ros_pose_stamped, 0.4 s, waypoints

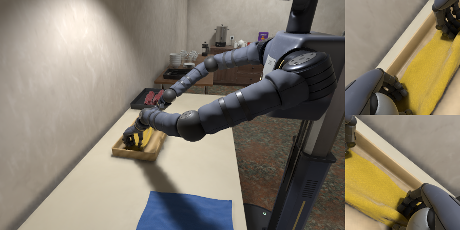R 646 -189 824, 1 0 -100, 100 0 1, 25, tips 15 27 125, 21 66 125, 4 66 126, -13 68 122, -28 69 109. L 668 2 825, 1 0 -100, -92 40 -1, 25, tips 15 -27 124, 21 -67 125, 4 -67 125, -13 -67 122, -27 -69 109. Base. Camera 302 801 1409, 19 -88 -44, -98 -21 -1
right_pose: {position: {x: 0.6460, y: -0.1888, z: 0.8239}, orientation: {x: 0.708, y: 0.707, z: 0.005, w: 0.003}}
right_gripper: {position: 0.0245}
right_thumb: {thumb_x: 0.0146, thumb_y: 0.0269, thumb_z: 0.1245}
right_index: {index_x: 0.0210, index_y: 0.0664, index_z: 0.1252}
right_middle: {middle_x: 0.0043, middle_y: 0.0665, middle_z: 0.1255}
right_ring: {ring_x: -0.0127, ring_y: 0.0675, ring_z: 0.1215}
right_little: {little_x: -0.0275, little_y: 0.0695, little_z: 0.1092}
left_pose: {position: {x: 0.6676, y: 0.0022, z: 0.8248}, orientation: {x: -0.548, y: 0.837, z: -0.005, w: 0.003}}
left_gripper: {position: 0.0249}
left_thumb: {thumb_x: 0.0148, thumb_y: -0.0270, thumb_z: 0.1243}
left_index: {index_x: 0.0208, index_y: -0.0670, index_z: 0.1254}
left_middle: {middle_x: 0.0039, middle_y: -0.0669, middle_z: 0.1254}
left_ring: {ring_x: -0.0126, ring_y: -0.0670, ring_z: 0.1219}
left_little: {little_x: -0.0275, little_y: -0.0694, little_z: 0.1090}
base: {forward: 0.0000, left: 0.0000, turn_left: 0.000}

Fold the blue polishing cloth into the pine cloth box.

right_pose: {position: {x: 0.6480, y: -0.1883, z: 0.8245}, orientation: {x: 0.707, y: 0.707, z: 0.005, w: 0.004}}
right_gripper: {position: 0.0360}
right_thumb: {thumb_x: 0.0146, thumb_y: 0.0209, thumb_z: 0.1245}
right_index: {index_x: 0.0210, index_y: 0.0724, index_z: 0.1252}
right_middle: {middle_x: 0.0043, middle_y: 0.0724, middle_z: 0.1255}
right_ring: {ring_x: -0.0126, ring_y: 0.0735, ring_z: 0.1216}
right_little: {little_x: -0.0275, little_y: 0.0755, little_z: 0.1092}
left_pose: {position: {x: 0.6683, y: 0.0020, z: 0.8245}, orientation: {x: -0.548, y: 0.837, z: -0.005, w: 0.003}}
left_gripper: {position: 0.0250}
left_thumb: {thumb_x: 0.0148, thumb_y: -0.0268, thumb_z: 0.1243}
left_index: {index_x: 0.0207, index_y: -0.0671, index_z: 0.1254}
left_middle: {middle_x: 0.0039, middle_y: -0.0664, middle_z: 0.1253}
left_ring: {ring_x: -0.0126, ring_y: -0.0670, ring_z: 0.1218}
left_little: {little_x: -0.0274, little_y: -0.0698, little_z: 0.1090}
